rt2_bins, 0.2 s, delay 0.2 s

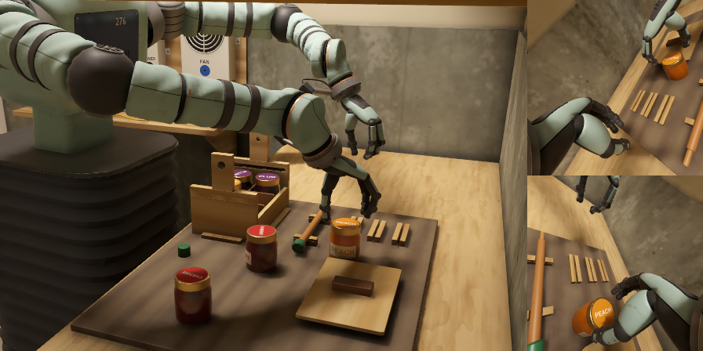R 613 -45 899, 0 0 -100, 74 67 0, 59, tips 13 3 104, 20 75 105, 6 75 106. L 575 170 942, 0 0 -100, -97 26 0, 18, tips 12 -23 105, 20 -54 106, 6 -54 105. Base. Camera 858 -893 1272, -40 85 -33, 90 43 0

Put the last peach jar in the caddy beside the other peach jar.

0 128 127 124 129 130 128 89 128 132 128 128 124 128 128 124 128 128 128 128 128 128 128 197 128 128 128 128 128 128 128 128 128 128 128 128
